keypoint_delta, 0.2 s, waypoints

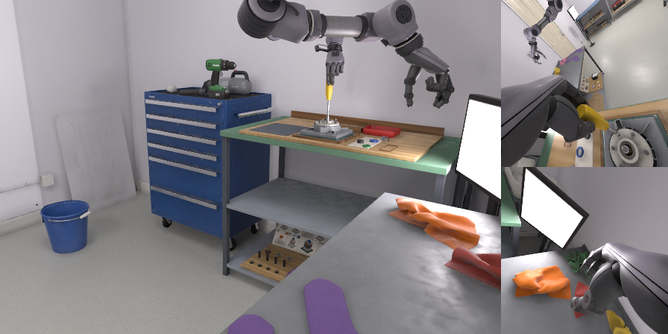R 444 123 1010, 0 100 0, 100 0 -2, 53, tips 15 13 124, 24 81 125, 5 81 126, -11 40 66, -27 38 59. L 354 136 1783, 3 100 -5, 20 4 98, 18, tips 16 -28 124, 22 -64 126, 5 -59 125, -12 -43 56, -28 -40 51. Base. Camera 1243, 0 29 96, 100 -1 0

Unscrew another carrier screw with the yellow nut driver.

R500500500495500500504500499t501499500i500500500m500500500r500500500l500500500 L500503501496500485502500514t505463484i498527488m500511495r500500500l500500500
